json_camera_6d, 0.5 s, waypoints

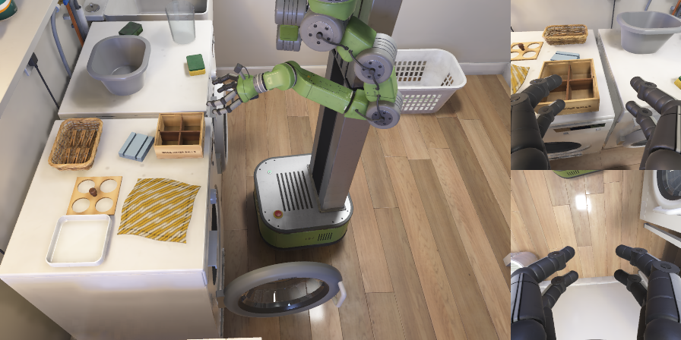R 161 -612 1881, 0 58 81, -100 -3 2, 50, tips 18 -33 146, 18 33 147, -18 33 147, -18 -33 146. L -130 -243 1336, -90 18 39, 10 -78 61, 86, tips 18 51 147, 18 -51 146, -18 -51 147, -18 51 147. Base. Camera 1914, 0 -61 -79
{"right": {"position": [0.161, -0.612, 1.881], "rotation": [-0.037, 0.811, -0.584, -0.999, -0.031, 0.019], "gripper": 0.050, "thumb": [0.018, -0.033, 0.146], "index": [0.018, 0.033, 0.147], "middle": [-0.018, 0.033, 0.147], "ring": [-0.018, -0.033, 0.146]}, "left": {"position": [-0.130, -0.243, 1.336], "rotation": [-0.418, -0.593, -0.689, 0.105, -0.784, 0.611], "gripper": 0.086, "thumb": [0.018, 0.051, 0.147], "index": [0.018, -0.051, 0.146], "middle": [-0.018, -0.051, 0.147], "ring": [-0.018, 0.051, 0.147]}, "base": [0.000, 0.000, 0.000]}

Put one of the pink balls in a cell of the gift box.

{"right": {"position": [0.160, -0.612, 1.880], "rotation": [-0.036, 0.811, -0.584, -0.999, -0.030, 0.020], "gripper": 0.051, "thumb": [0.018, -0.034, 0.146], "index": [0.018, 0.033, 0.147], "middle": [-0.018, 0.033, 0.147], "ring": [-0.018, -0.034, 0.147]}, "left": {"position": [-0.132, -0.240, 1.335], "rotation": [-0.419, -0.589, -0.691, 0.104, -0.788, 0.607], "gripper": 0.086, "thumb": [0.018, 0.052, 0.147], "index": [0.018, -0.051, 0.147], "middle": [-0.018, -0.051, 0.147], "ring": [-0.018, 0.051, 0.147]}, "base": [0.018, 0.124, 0.187]}
